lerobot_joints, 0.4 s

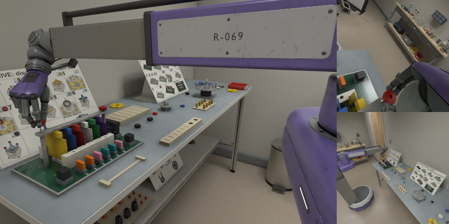R joints 16 87 300 32 -107 -120, 753 -110 159, 0 1 -100, -31 95 1, 21, tips 15 28 122, 24 64 123, 7 63 123, -8 28 64, -17 31 56. Torso joints 704. Base. Camera 229 359 394, 29 -90 -32, -95 -31 2
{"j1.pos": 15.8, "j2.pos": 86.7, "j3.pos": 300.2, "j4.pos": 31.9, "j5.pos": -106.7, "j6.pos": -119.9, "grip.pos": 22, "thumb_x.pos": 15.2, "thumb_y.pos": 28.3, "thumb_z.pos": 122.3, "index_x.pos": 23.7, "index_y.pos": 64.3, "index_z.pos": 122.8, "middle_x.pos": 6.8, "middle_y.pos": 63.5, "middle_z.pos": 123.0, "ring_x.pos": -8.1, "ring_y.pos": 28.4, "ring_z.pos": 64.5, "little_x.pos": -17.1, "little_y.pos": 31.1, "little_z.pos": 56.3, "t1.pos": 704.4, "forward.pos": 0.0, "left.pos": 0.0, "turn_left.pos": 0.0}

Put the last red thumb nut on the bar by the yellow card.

{"j1.pos": 15.8, "j2.pos": 86.0, "j3.pos": 300.7, "j4.pos": 31.8, "j5.pos": -106.1, "j6.pos": -120.3, "grip.pos": 6, "thumb_x.pos": 15.6, "thumb_y.pos": 40.4, "thumb_z.pos": 119.1, "index_x.pos": 22.8, "index_y.pos": 59.3, "index_z.pos": 121.8, "middle_x.pos": 6.4, "middle_y.pos": 55.6, "middle_z.pos": 120.0, "ring_x.pos": -8.3, "ring_y.pos": 28.5, "ring_z.pos": 63.3, "little_x.pos": -16.6, "little_y.pos": 31.1, "little_z.pos": 57.1, "t1.pos": 704.4, "forward.pos": 0.0, "left.pos": 0.1, "turn_left.pos": 0.0}
